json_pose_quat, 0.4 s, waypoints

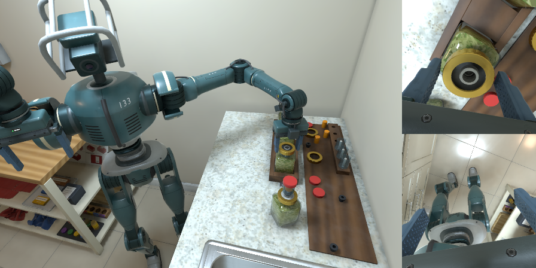R 321 -147 396, 0 0 -100, 0 -100 0, 110. L 286 593 135, 0 0 -100, 26 97 0, 69. Base. Camera 855 146 761, -77 16 -61, 29 95 -11
{"right": {"position": [0.321, -0.147, 0.396], "rotation": [0.000, 1.000, 0.000, 0.000], "gripper": 0.110}, "left": {"position": [0.286, 0.593, 0.135], "rotation": [0.001, 0.130, 0.992, 0.001], "gripper": 0.069}, "base": [0.000, 0.000, 0.000]}

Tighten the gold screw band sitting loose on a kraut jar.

{"left": {"rotation": [0.001, 0.132, 0.991, 0.001], "gripper": 0.048}}
